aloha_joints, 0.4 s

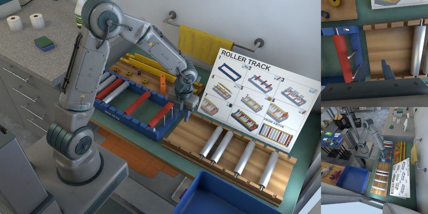R joints 2 24 -29 118 18 41 -42, 449 -185 95, 0 0 -100, 1 -100 0, 36. Torso joints 476. Base. Camera -247 -539 912, 59 39 -70, 56 -83 1
[0.027, 0.427, -0.499, 2.066, 0.310, 0.715, -0.736, 0.33, 0.476, 0.000, 0.000, 0.000]

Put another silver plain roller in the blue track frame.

[0.261, 0.536, -0.474, 1.892, 0.338, 0.789, -0.939, 0.33, 0.476, 0.000, 0.000, 0.000]
